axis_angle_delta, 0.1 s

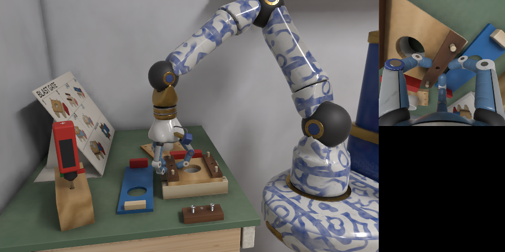R 416 -180 894, -1 -2 -100, 96 -26 -1, 31, tips 0 -28 133, 18 11 132, -18 11 132. Base. Camera 639 493 1248, -37 -87 -31, -92 40 -1

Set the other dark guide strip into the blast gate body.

position: 0.0 0.1 -0.4; rotation: -0.20 -0.96 -0.17 0.1; gripper: 1.6; thumb: 0.0 0.4 -0.2; index: 0.0 -0.5 -0.1; middle: 0.0 -0.4 -0.1
